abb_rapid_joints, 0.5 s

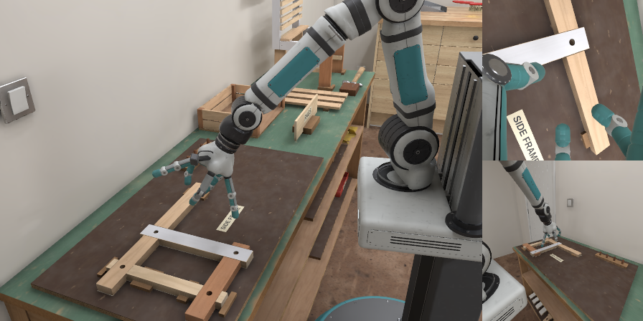R joints -16 7 127 1 13 94, 577 149 149, 53 15 -84, 21 -98 -4, 69, tips 0 -42 146, 113 -37 129, 25 34 147, -25 34 147, -113 -37 129. Torso joints 577. Base. Camera 227 1034 743, 22 -85 -47, -97 -23 -3
MoveAbsJ [-15.9,6.6,126.9,0.7,13.2,93.7], vmax, fine, tool0;
g_MoveTo 68.6;
Set_thumb [0.0,-42.2,146.3];
Set_index [112.7,-36.5,129.3];
Set_middle [24.5,34.3,146.7];
Set_ring [-24.9,34.4,146.5];
Set_little [-112.7,-36.8,129.1];
Set_torso [577.2];
Set_base [0.0,0.0,0.0];

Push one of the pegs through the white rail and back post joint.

MoveAbsJ [-15.7,6.2,128.2,0.0,10.5,93.2], vmax, fine, tool0;
g_MoveTo 69.9;
Set_thumb [0.0,-42.9,146.4];
Set_index [112.0,-37.3,129.6];
Set_middle [25.5,35.3,146.7];
Set_ring [-25.2,34.7,146.6];
Set_little [-112.7,-36.7,129.2];
Set_base [-0.1,-0.1,0.0];
